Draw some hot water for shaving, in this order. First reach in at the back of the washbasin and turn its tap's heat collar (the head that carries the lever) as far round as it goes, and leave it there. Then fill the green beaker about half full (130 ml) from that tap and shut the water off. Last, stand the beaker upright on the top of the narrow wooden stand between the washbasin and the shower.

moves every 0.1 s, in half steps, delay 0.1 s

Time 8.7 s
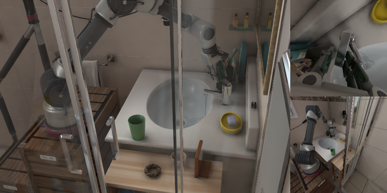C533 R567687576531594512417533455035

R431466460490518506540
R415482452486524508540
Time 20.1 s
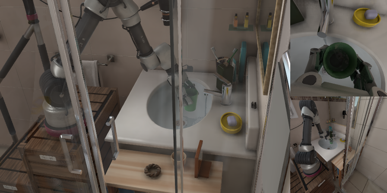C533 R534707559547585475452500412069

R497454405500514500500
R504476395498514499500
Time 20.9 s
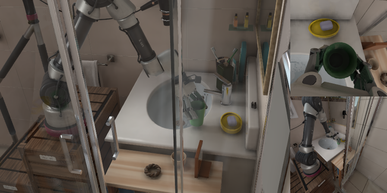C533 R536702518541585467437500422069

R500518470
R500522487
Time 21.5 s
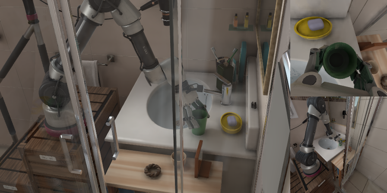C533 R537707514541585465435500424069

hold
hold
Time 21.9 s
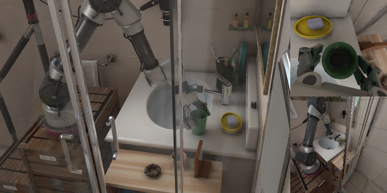C533 R537708514541585466435500424094

hold
R492474507
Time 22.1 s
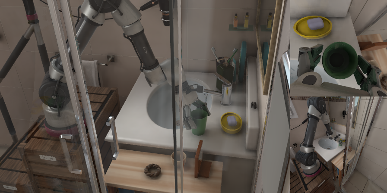C533 R537708514541585466435500424094

R484448512
R476422519
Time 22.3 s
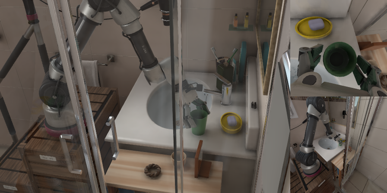C533 R535703515541585466436500424094

R476412528
R493418546499498502500
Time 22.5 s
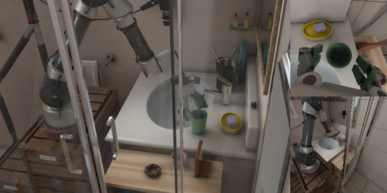C533 R533694518541585466436501423094

R518436564501494503460
R541460579501490503460
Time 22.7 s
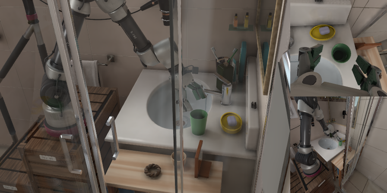C533 R534687524541585468437501422094

R554476584501488503460
R562484586500488504500
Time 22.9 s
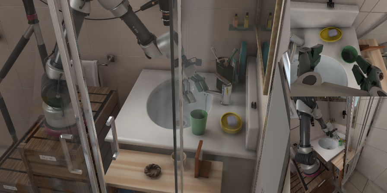C533 R540684533541586469441500420084

R565486585503488504460
R563486584503488504460
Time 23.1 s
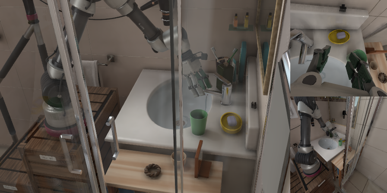C533 R547683542541587472444499417050

R562484583504488502460
R563484584502488501470
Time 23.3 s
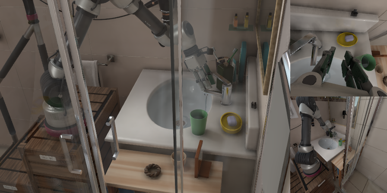C533 R554682551541588474448499415010

R563484584502488501500
R562484583503488504500
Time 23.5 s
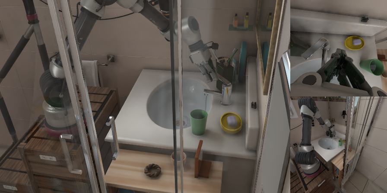C533 R561681560541588476451499413000

R557486579504490502500
R546500561502492501500
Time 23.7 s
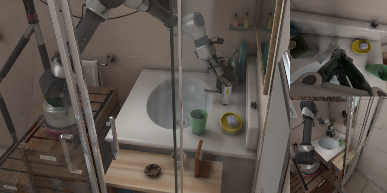C533 R567679569541589479455500411000

R530514541502494501500
R515526519
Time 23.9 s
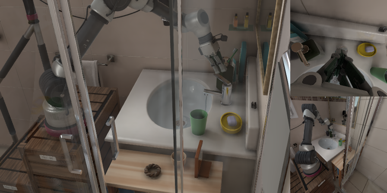C533 R571681573540589480456499410000

R505530507501498498500
R502530501
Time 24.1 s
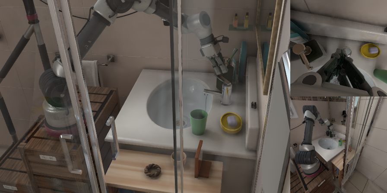C533 R571685574541589480457500410000

R498524499
R498514499
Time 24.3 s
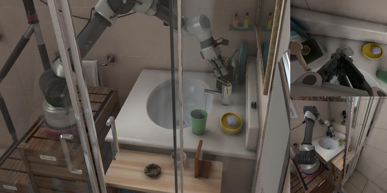C533 R572687575541589481457500410000

hold
hold
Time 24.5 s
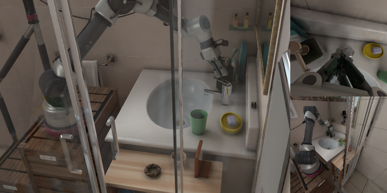C533 R572687575541589481457500410000

R498490499
R496472495500502500500
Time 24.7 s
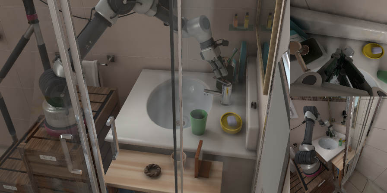C533 R572687575541589481457500410000

R482462474500510500500
R463466450500522500540
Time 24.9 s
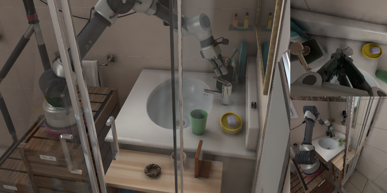C533 R570683573540589479455500411000

R449484431500530500540
R441500420500536500540
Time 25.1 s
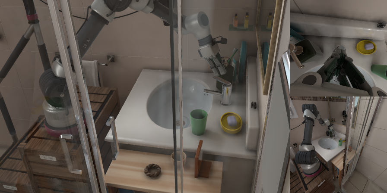C533 R565682566538589476446500416000

R438510417500540500540
R437510418498540499540
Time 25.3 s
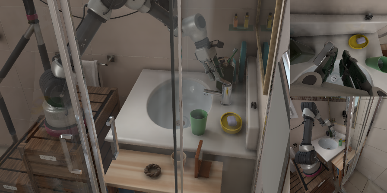C533 R559683557534589471434501425040

R438510417497540501540
R437510416499538502540
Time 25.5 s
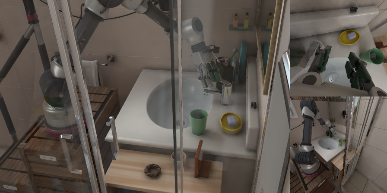C533 R553684549530589466424500435076

R437510416499540502536
R437510418500540500500
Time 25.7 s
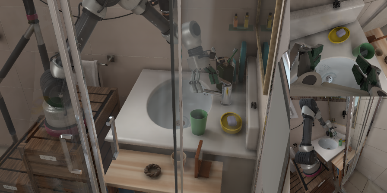C533 R547686540525589462416500446104

R440510422500538500500
R444510427499534502500
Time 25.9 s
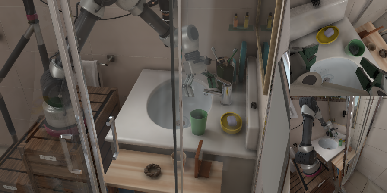C533 R541687531520589459409501458112

R457506445499526502500
R473504465499518502500
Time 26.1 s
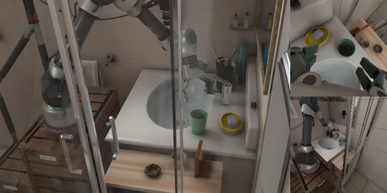C533 R536688525515589458405501468112

R486500483
hold
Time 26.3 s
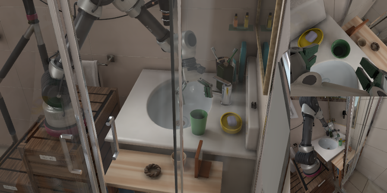C533 R534689523513589457404500471112

hold
hold
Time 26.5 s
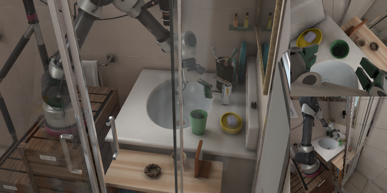C533 R534689523513589457404500471112

R501512494
R502530483
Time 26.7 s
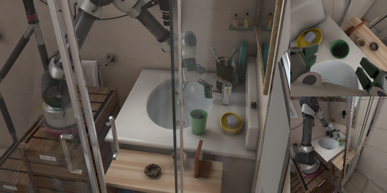C533 R535690522513589457404500471112

R504546475
R505550473
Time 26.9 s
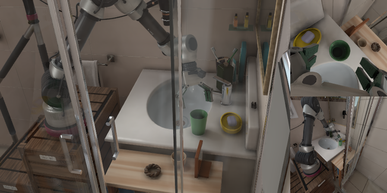C533 R535695520513589457404500471112

R505552473
R504548475499500497460
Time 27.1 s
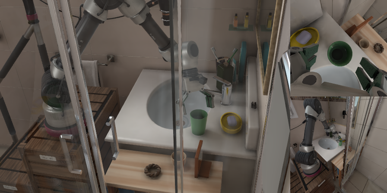C533 R536701517512589457404499471112

R503536481499500497460
R501520489500500500460
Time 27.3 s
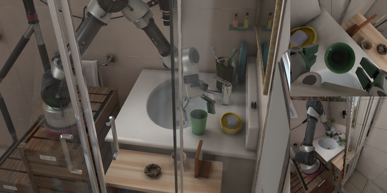C533 R537705515513589456404500471112

R498508495
R499500497500500500460
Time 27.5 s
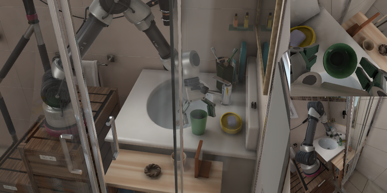C533 R537707514513589456404499471093

R498496499501500498462
hold
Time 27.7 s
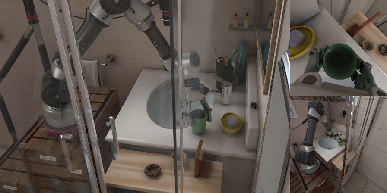C533 R537707514513589456404500471069

hold
hold
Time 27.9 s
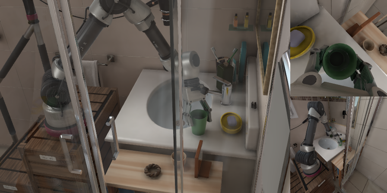C533 R537707514513589457404500471069

R488478498500504500500
R473462495500510500500
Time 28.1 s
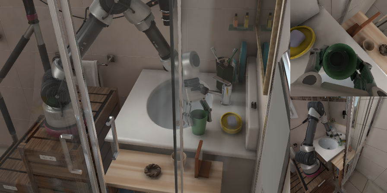C533 R536706514513589457404500472069

R452460488500520500500
R433472482499528502500
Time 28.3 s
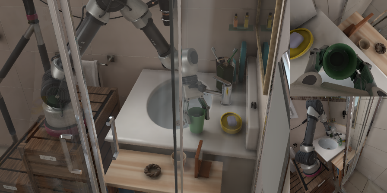C533 R532702512510589456402501479069

R420484479499534502500
R416490479497536501500
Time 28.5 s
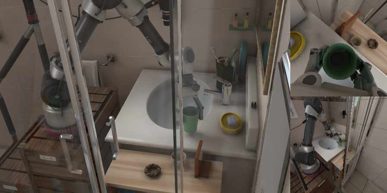C533 R524700510505589455400500490069

R413494476499538502500
R414496474500538500500
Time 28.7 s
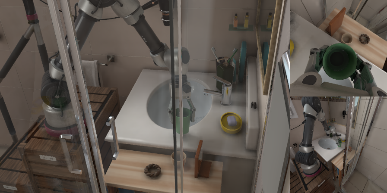C533 R515700508499589455400500504069

R413496471500538500500
R413498467499538502500
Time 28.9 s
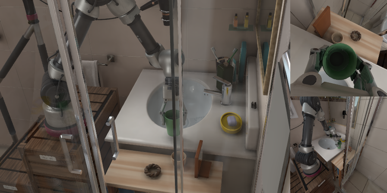C533 R506700505493589455401501517069

R413500460499538502500
R413502455499538502500
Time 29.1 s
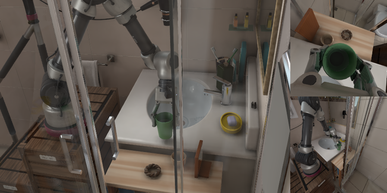C533 R497700501487589457405500530069

R414504449499538502500
R414506444499538502500
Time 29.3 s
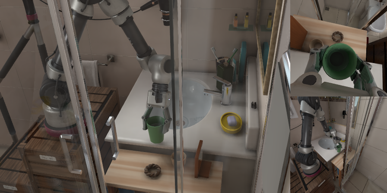C533 R488701495481589459410500543069

R414506440499538502500
R415510438500538500500
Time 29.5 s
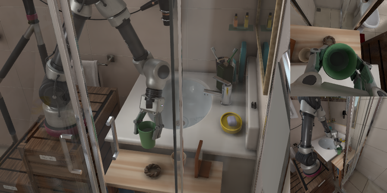C533 R479702489475589462417500555069

R423522445500534500500
R436536454497528501500
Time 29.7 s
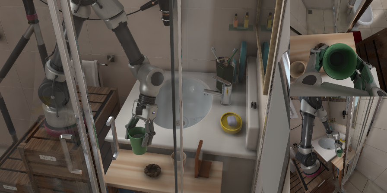C533 R471704483471590467425500566069

R462548473497516501500
R484552491
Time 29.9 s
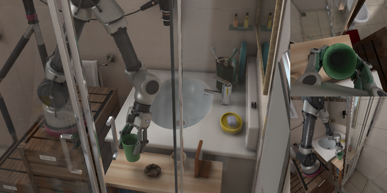C533 R467710479468589468429500571069

R496542500
R497528501500500500500
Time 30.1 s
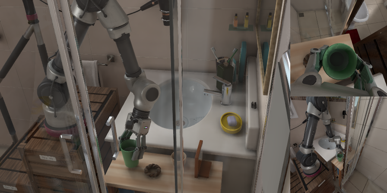C533 R466715479467589468429500571069

R499518502
R499512502500500500525
